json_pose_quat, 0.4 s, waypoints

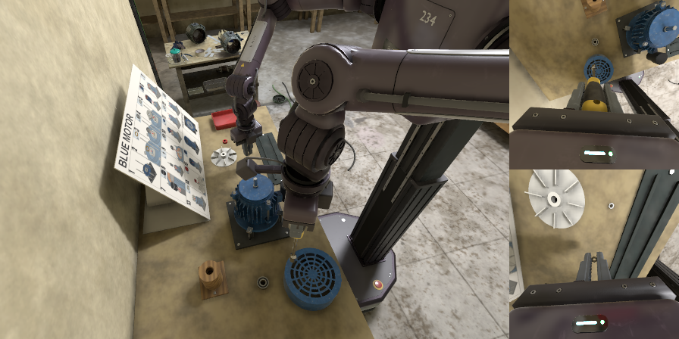R 442 -261 84, 0 0 -100, -95 -30 0, 9. L 447 246 387, -1 -1 -100, -42 -91 1, 33. Base. Camera 570 475 821, -13 -65 -75, -97 23 -3
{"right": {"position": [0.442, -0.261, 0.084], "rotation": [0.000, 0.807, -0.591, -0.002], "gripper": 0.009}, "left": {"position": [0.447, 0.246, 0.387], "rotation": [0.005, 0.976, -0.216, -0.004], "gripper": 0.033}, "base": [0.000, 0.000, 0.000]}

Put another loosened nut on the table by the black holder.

{"right": {"position": [0.427, -0.302, 0.035], "rotation": [-0.002, 0.713, -0.702, 0.002], "gripper": 0.000}, "left": {"position": [0.447, 0.245, 0.387], "gripper": 0.000}}
